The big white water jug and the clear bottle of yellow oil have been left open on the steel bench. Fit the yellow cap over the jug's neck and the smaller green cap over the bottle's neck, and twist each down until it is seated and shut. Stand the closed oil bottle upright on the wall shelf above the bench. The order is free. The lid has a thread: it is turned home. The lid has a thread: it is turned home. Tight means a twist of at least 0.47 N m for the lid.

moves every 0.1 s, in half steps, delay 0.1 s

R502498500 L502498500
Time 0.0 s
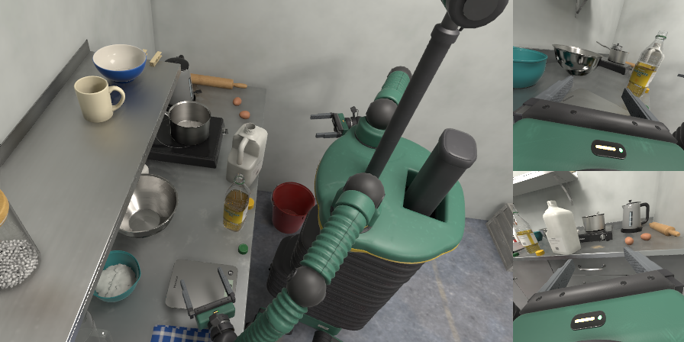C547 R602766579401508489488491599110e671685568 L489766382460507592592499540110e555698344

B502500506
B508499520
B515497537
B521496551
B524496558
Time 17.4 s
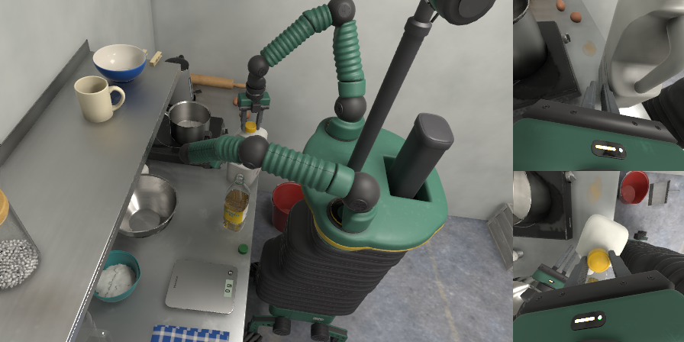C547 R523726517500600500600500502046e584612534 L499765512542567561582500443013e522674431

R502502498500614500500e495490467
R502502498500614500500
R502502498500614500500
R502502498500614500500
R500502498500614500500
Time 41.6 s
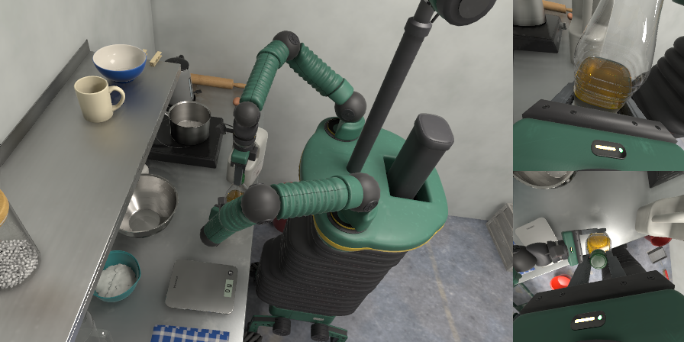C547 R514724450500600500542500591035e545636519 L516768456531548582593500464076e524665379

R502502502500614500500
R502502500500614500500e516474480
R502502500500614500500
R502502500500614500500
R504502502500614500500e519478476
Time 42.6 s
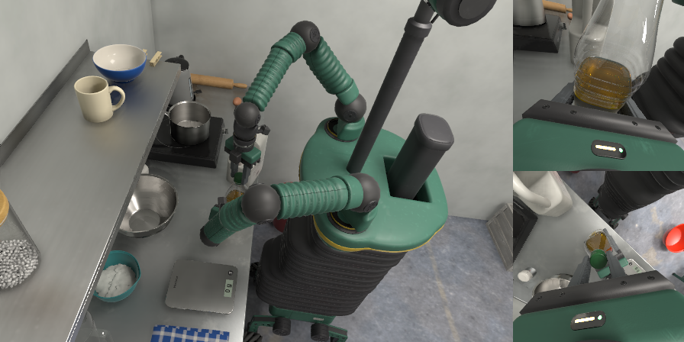C547 R514725449500600500562500421035e556622506 L516768456531548582593500464076e524665379

R502502502498612500500
R502502502498614500500
R504502502500614500500e514492477
R502502500500612502500
R502502500500606502500
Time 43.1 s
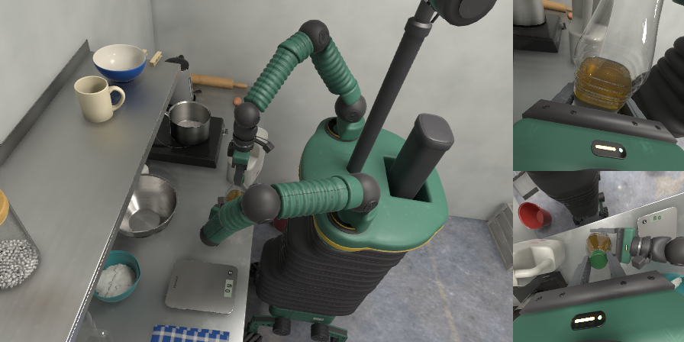C547 R514725450500600500466500406035e560619500 L516768456531548582593500464076e524665379

R502502502498590500500
R502502502498572500500
R502502502500560502500 L502496500500498500500
R502502502500552502500
R502502502498540502500
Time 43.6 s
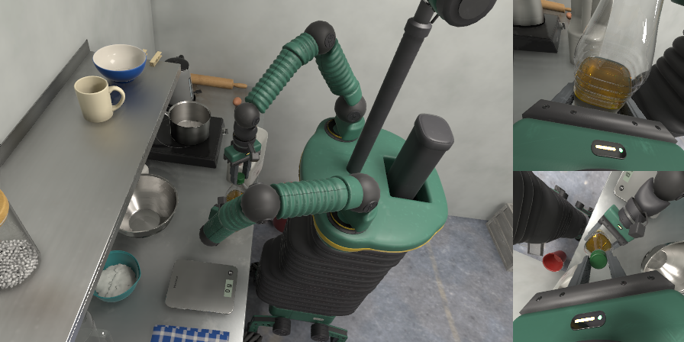C547 R514725449500600500415500448035e563617496 L516768456532548582593500463076e524665380

R502502502498528502500
R502502502500518500500
hold
hold
hold
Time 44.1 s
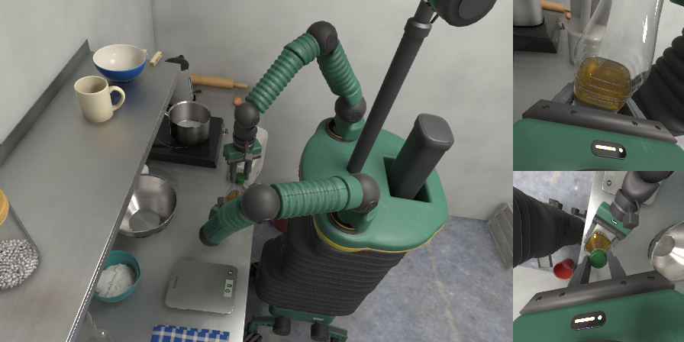C547 R514725449500600500408500461036e564617495 L516768456533548582593500463076e524665380

R504502502500504500518
hold
hold
hold
R504494502
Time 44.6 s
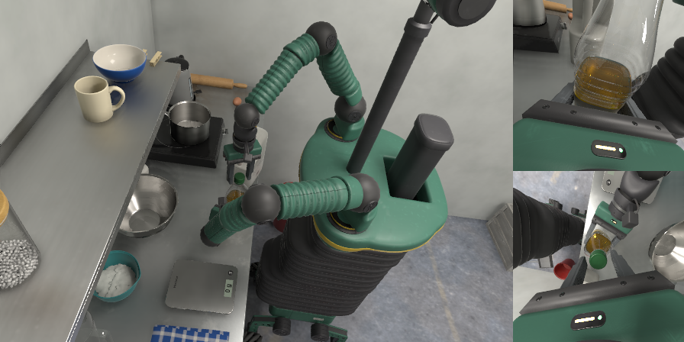C547 R514726450500600500407500463054e563617495 L516768456531548582594500465076e524665379

R504482502
R502468502e505494511
R501450506
R500438516
R498440540
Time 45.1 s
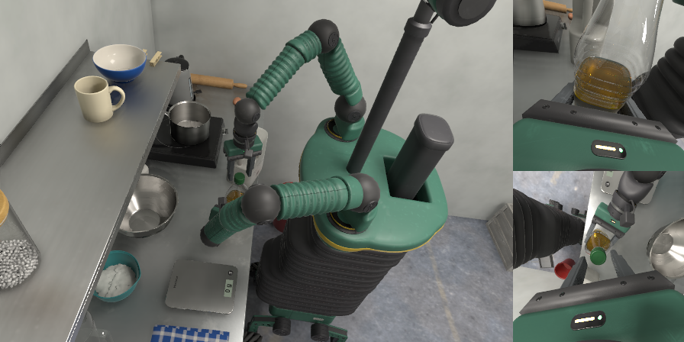C547 R513718450500600500407500463054e567614498 L516768456531548582594500465076e524665379

R493450564 L502494502
R490458573 L502490502
R491464567 L502482502
R495474546500500500500 L498460498500498500500
R500486522 L491442493500496500500
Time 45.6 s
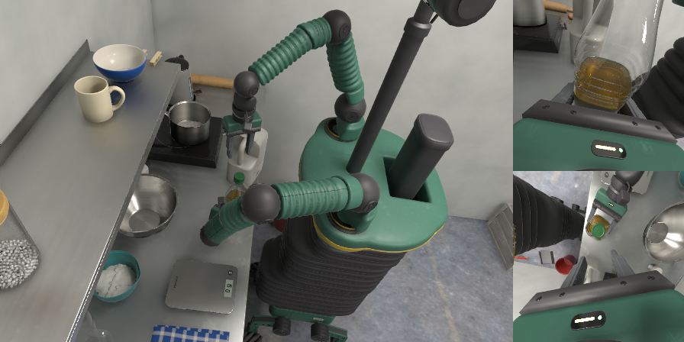C547 R511707465500600500407500463054e575610503 L516766456531548582594499465076e525662379

L482424484500490500500
L470416477502486500500
R504498502 L465408470502482502500
L463400468500478500500
L463392468500476500500
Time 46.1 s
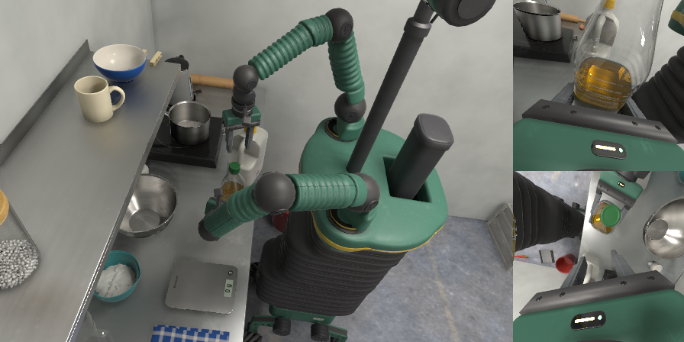C547 R511706467500600500407500463054e575610503 L508746450520548585597500477076e535644375

R506496503 L467390470500478500500
L471390471502478500500
L473388473502478500500
L473388473500478500500e563438511
L473388473500478500500
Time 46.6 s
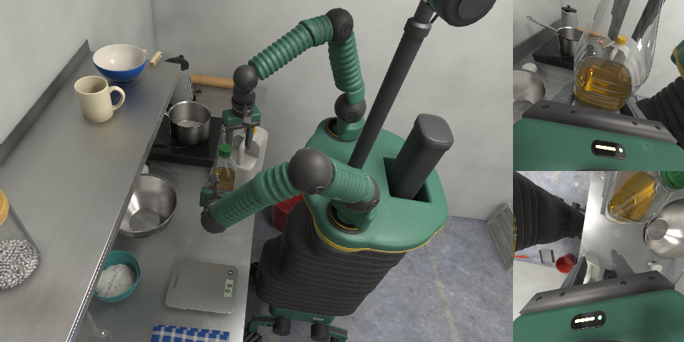C547 R511706467500600500407500463054e575610503 L499718442502548588600499498076e551624377

L475388473502476502500
L474388475502476502500
L474386477500478500500
L472386475500478500500
L470388475502476502500
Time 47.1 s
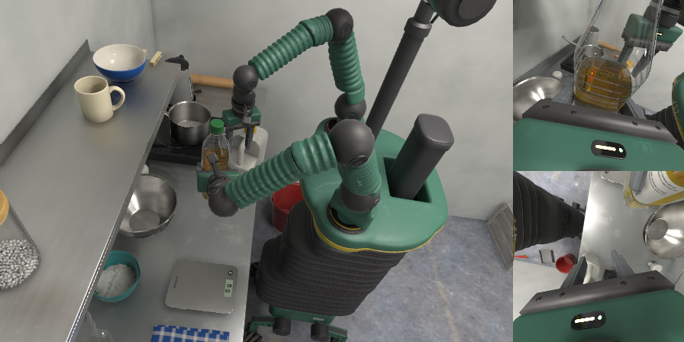C547 R511706467500600500407500463054e575610503 L491690435484549586598499519076e568611386

L470388477502476502500
L468388477500478502500
L464388476500478502500
L460390476500476500500
L454392477502476500500
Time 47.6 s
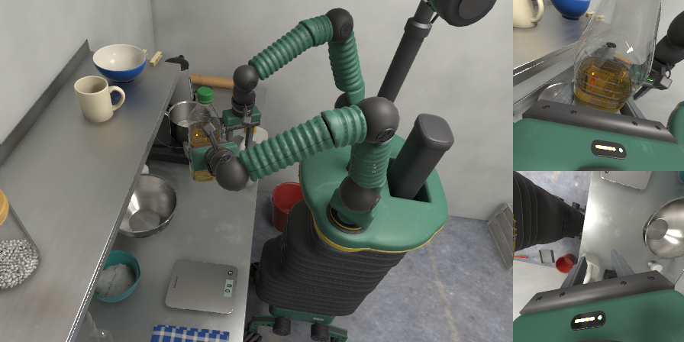C547 R511706467500600500407500463054e575610503 L482662428466549580592500539076e578606395

L448396479502476502500
L440402478500476502500
L430410479500476502500
L420418480500476502500
L408434480500476504500
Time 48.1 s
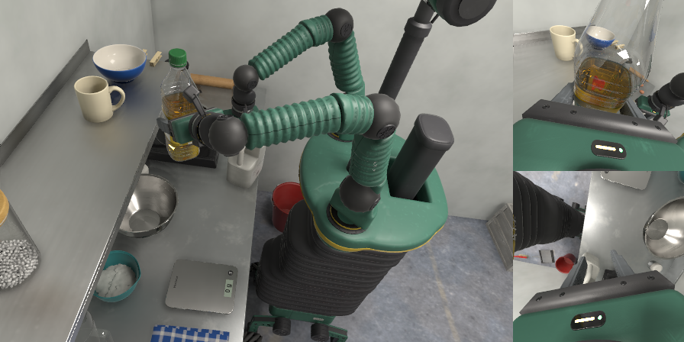C547 R511706467500600500407500463054e575610503 L462636421449549570580499559076e574607393

L397450483502476504500
L391470489502476502500
L390486491500476502500
L404500496500478502500
L422508498500482502500
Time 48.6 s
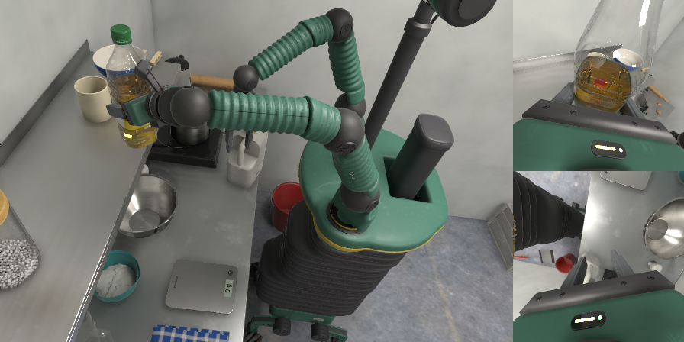C547 R511706466500600500407500463054e575610503 L437631418436549560568499573076e554617390

L450512501500488502500
L474514501500492502500
L494516501
L506518503
L510518503
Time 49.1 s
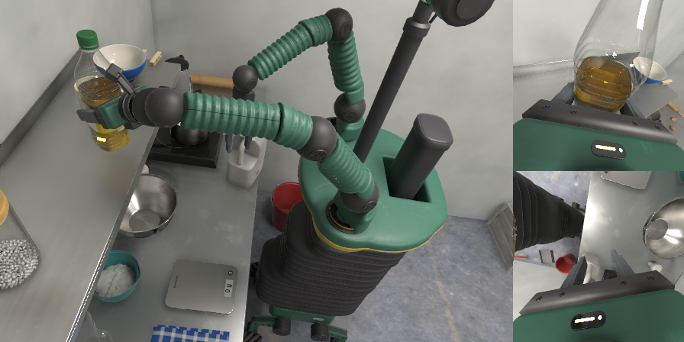C547 R511706467500600500407500463054e575610503 L425636418432548554562499578076e549620391

L508516501
L506510501
L508504503
L508498505
hold
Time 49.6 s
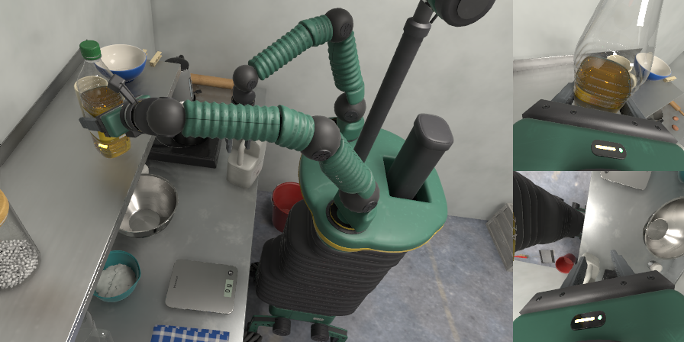C547 R511706467500600500407500463054e575610503 L426640417431548554562500578076e550620390

L506498505500500500500
hold
hold
hold
hold
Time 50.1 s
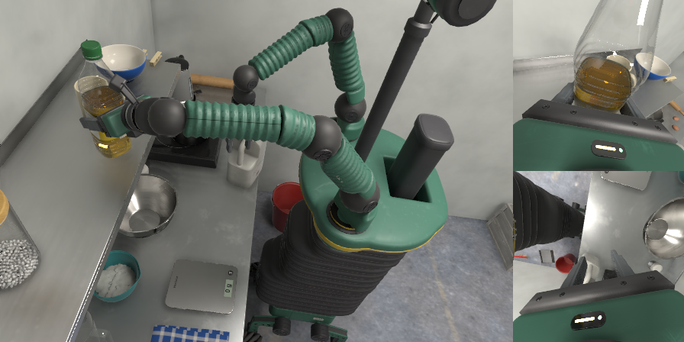C547 R511706467500600500407500463054e575610503 L426640417431548554562500579076e550620390

hold
R504496504
hold
hold
hold
L504500504500500500534
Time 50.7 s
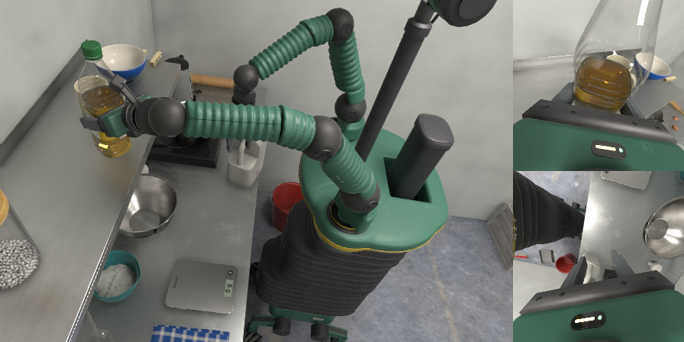C547 R511706467500600500407500463054e575610503 L426640417431548554562500579076e550620390

hold
hold
hold
hold
hold
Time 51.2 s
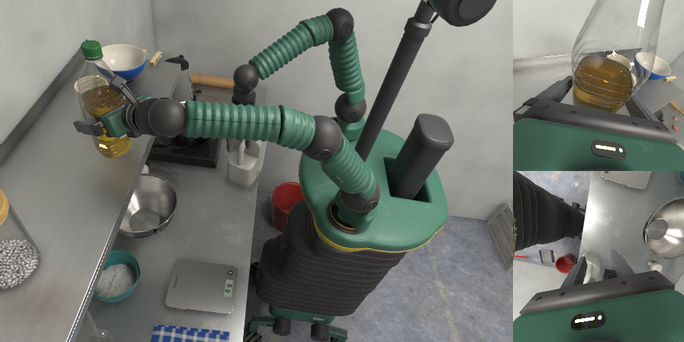C547 R511706467500600500407500463054e575610503 L426641418431548554562500579110e550620390

L510496497
L519494490
L536488478
L558484462
R506496501 L576480450
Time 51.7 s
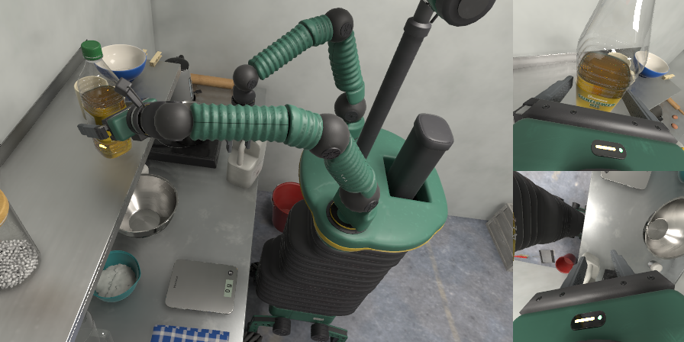C547 R511706467500600500407500463054e575610503 L432639413431548554562500579110e557616389

L584478442
L584480442
L578482444
L565484456
L545488470
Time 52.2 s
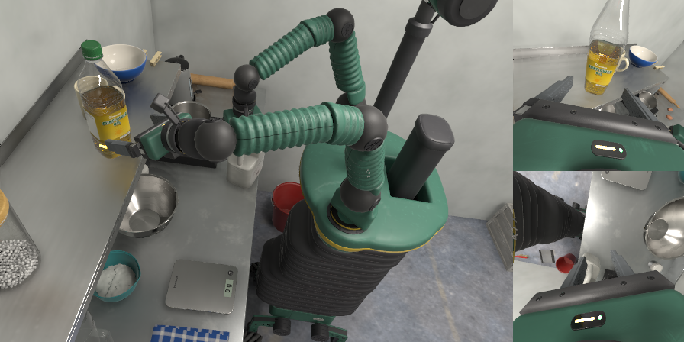C547 R511706467500600500407500463054e575610503 L451635397431548554561500579110e572609389

L526492487
L511496495
hold
hold
L504496504
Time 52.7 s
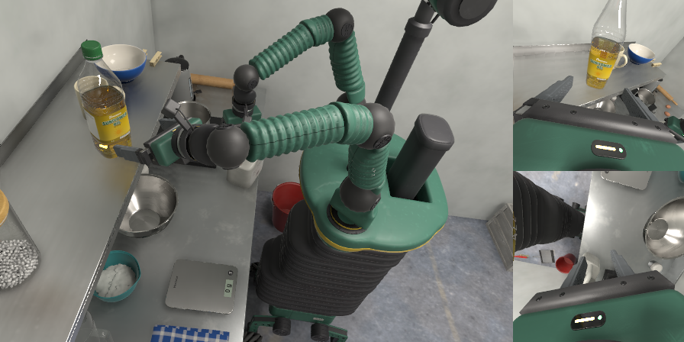C547 R511706467500600500407500463054e575610503 L454634395431548554562500579110e573608389

hold
hold
L506496505
L506496505
hold
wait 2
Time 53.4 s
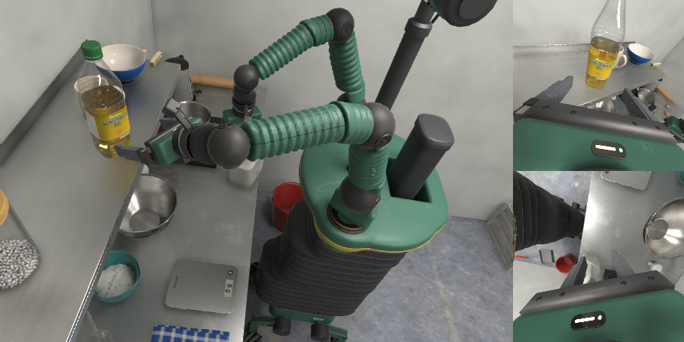C547 R511706467500600500407500463054e575610503 L455634395431548554562500579110e573608390

hold
hold
hold
hold
hold
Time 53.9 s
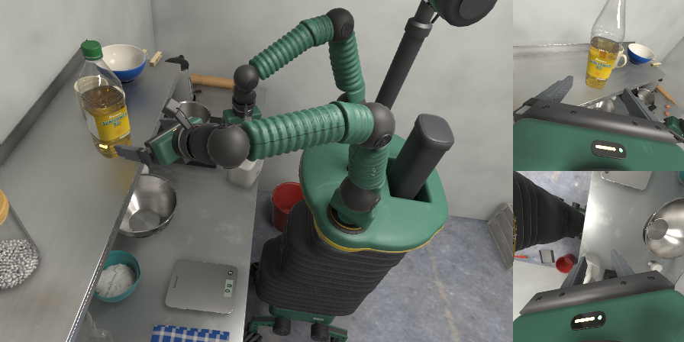C547 R511706467500600500407500463054e575610503 L455634395431548554562500579110e573608390

done
